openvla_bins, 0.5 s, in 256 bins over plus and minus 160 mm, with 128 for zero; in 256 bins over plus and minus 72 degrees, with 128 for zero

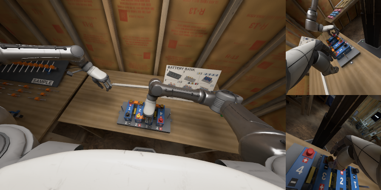R 47 149 649, -1 56 83, -33 78 -53, 28, tips 15 28 135, 26 73 135, 7 72 135, -11 43 71. L -255 -48 639, 0 57 82, -96 -23 17, 28, tips 15 -28 134, 26 -72 135, 7 -73 135, -11 -44 71. Base. Head 5 55. Camera 761, 0 -57 -82

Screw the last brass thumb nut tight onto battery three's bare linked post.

128 133 135 128 86 66 66 128 130 129 128 128 128 128 126 128 128 128 128 128 128 128 128 128 128 70 128 128 128 128 128 128 128 128 128 128 128 128 128 128 128 128 128
